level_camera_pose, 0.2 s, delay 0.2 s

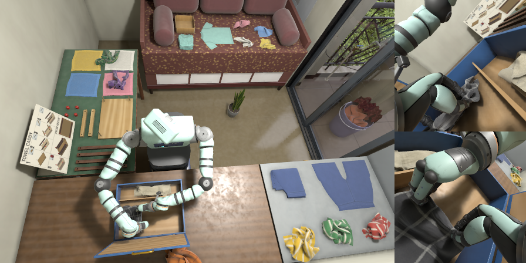R -210 1514 94, -30 95 -3, 93 30 21, 0, tips 14 31 104, 17 44 106, 4 43 105. L -227 1514 193, -31 95 -3, 93 31 20, 0, tips 13 -32 104, 18 -44 104, 3 -44 105. Base. Camera 1580, 8 89 45, 100 -9 0
R447878273470595497593530521000t500500500i500500500m500500500 L443878298469595497593531520000t500500500i500500500m500500500 B500500500

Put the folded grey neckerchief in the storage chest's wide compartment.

R455885274470595496593530521001t500515494i499487495m500496498 L451885299470595497593530520000t501486495i499507497m500505498
